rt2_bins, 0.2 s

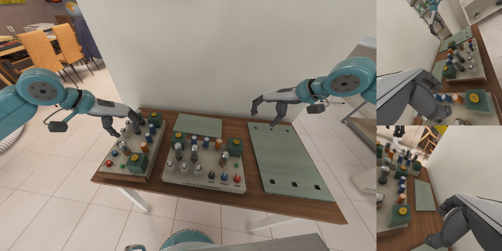R 462 -324 226, 0 1 -100, 88 48 1, 59, tips 15 10 124, 21 84 126, 4 84 125. L 460 175 214, 1 0 -100, -43 90 0, 45, tips 15 -17 124, 21 -77 125, 4 -77 125. Base. Head -6 47. Camera 145 -9 552, 68 -7 -73, -11 -99 0

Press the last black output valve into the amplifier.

0 132 105 130 127 129 156 97 128 128 128 128 128 128 128 128 128 128 128 128 128 128 128 136 128 128 128 128 128 128 128 128 128 128 128 128 128 128
